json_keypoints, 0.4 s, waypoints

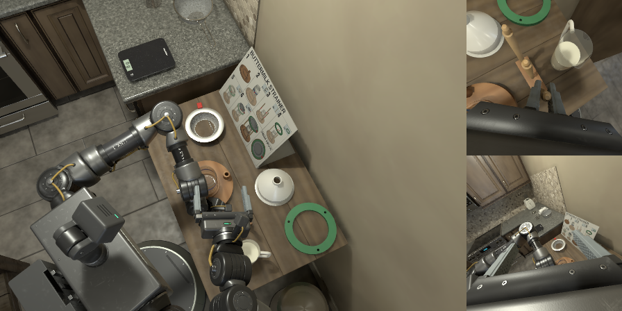R 386 -109 646, 54 79 -29, 78 -60 -18, 110. L 413 -95 160, 24 -42 -87, -86 -50 0, 15. Base. Camera 193 -336 1592, 27 27 -92, 75 -66 3
{"right": {"points": [320.6, -203.9, 681.2, 335.1, -70.2, 658.2, 436.1, -148.5, 634.4]}, "left": {"points": [383.9, -44.4, 264.7, 398.2, -103.7, 159.9, 428.3, -86.2, 159.9]}, "base": [0.0, 0.0, 0.000]}

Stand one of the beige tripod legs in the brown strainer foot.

{"right": {"points": [320.7, -203.9, 681.2, 335.2, -70.2, 658.1, 436.2, -148.4, 634.4]}, "left": {"points": [383.9, -43.9, 277.5, 404.6, -99.6, 172.8, 422.0, -89.5, 172.7]}, "base": [0.1, 0.0, 0.000]}
